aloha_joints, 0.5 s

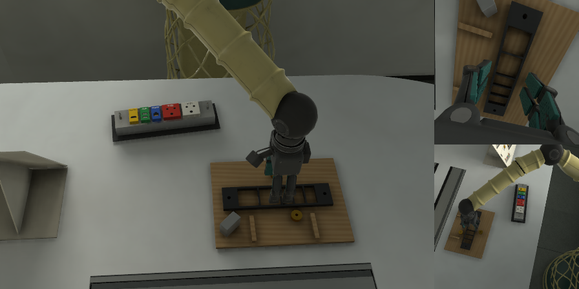R joints 118 19 39 73 131 64 135, 919 -165 72, 1 0 -100, -97 23 -1, 64. Torso joints 779. Base. Camera 1429 -488 969, -58 20 -79, 29 96 2
[2.061, 0.336, 0.682, 1.266, 2.290, 1.125, 2.350, 0.57, 0.779, 0.000, 0.000, 0.000]

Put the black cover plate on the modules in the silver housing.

[2.066, 0.347, 0.678, 1.275, 2.287, 1.123, 2.347, 0.57, 0.779, 0.000, 0.000, 0.000]
